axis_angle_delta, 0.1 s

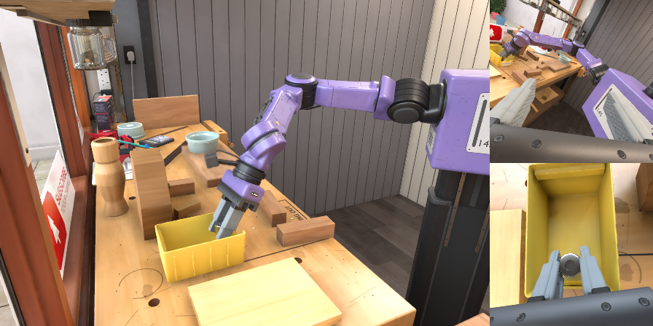R 534 -591 959, 41 -31 -86, -61 -80 0, 26. L 399 92 1255, -34 -94 -7, -91 31 27, 94. Camera 1060 -315 1346, -86 -36 -37, -38 92 -1

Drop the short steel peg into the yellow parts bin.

right position: 0.0 0.0 0.0; gripper: 4.1
left position: 0.0 0.0 0.0
